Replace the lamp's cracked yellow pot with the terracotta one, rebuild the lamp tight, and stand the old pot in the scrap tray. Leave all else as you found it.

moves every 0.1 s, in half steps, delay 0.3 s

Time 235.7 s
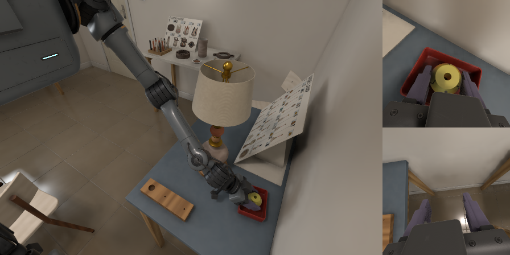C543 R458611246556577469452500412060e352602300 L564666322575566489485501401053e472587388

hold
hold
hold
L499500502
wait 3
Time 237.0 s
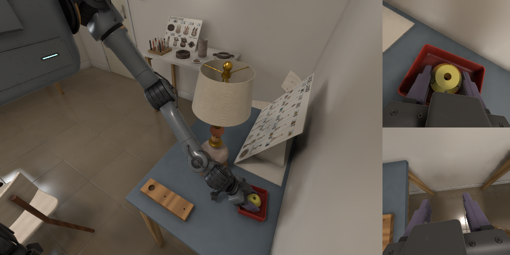C543 R458611246556577469452500412060e352602301 L564667322575566489485501401060e472587388

L500488500
L497466501
L493446502
L491434501500502500500
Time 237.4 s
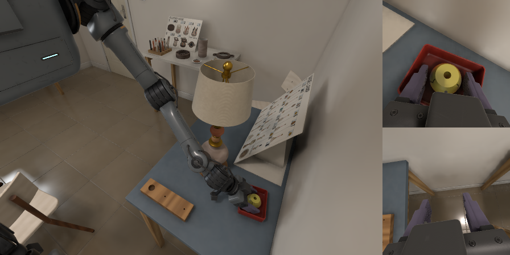C543 R458611245556577469452500412060e352602301 L564666322575566489485501401066e472587388

L477436498499504497500e506502556
L458442492498506495500e502502556
L435456490496508494500e493506551
L420470484496510494500e488506543
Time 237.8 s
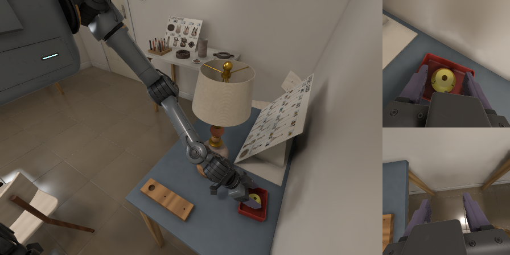C543 R458611246556577469452500412060e352602301 L561653322575565488483501401066e473588400

L412480483e490504526
L413484481500500500500
L423488483503498503500
L439490485504496506500
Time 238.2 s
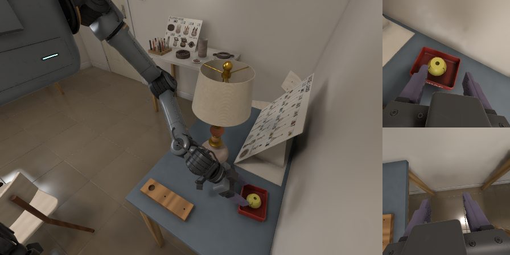C543 R458611246556577469452500412060e352602301 L544645319576562482477499403066e471589409

L463492490504496506500
hold
L500500500
hold
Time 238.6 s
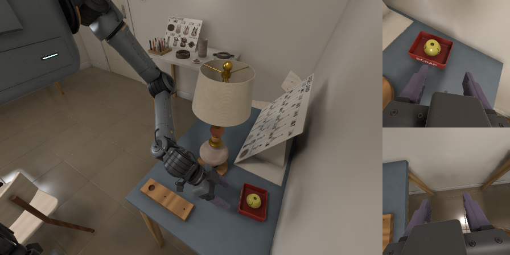C543 R458611246556577469452500412060e352602301 L531642316574565485479501402066e471589407

hold
hold
hold
hold
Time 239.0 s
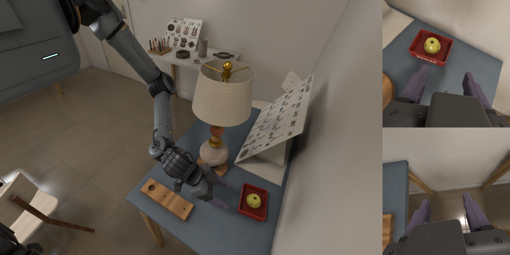C543 R458611246556577469452500412060e352602301 L530642316574565485480501402066e471589407

hold
hold
hold
hold
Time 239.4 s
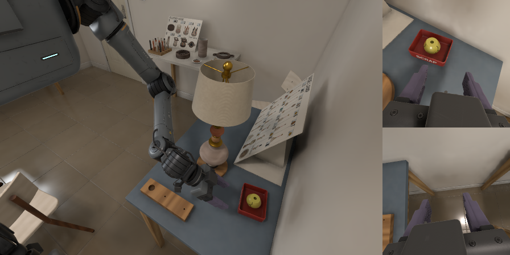C543 R458611246556577469452500412060e352602301 L530642316574565485480501402066e471589407

hold
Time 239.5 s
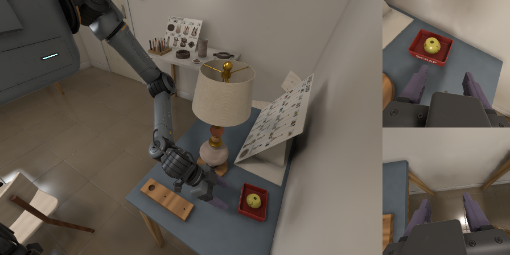C543 R458611246556577469452500412060e352602301 L530642316574565485480501402066e471589407

hold
hold
hold
hold
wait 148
done
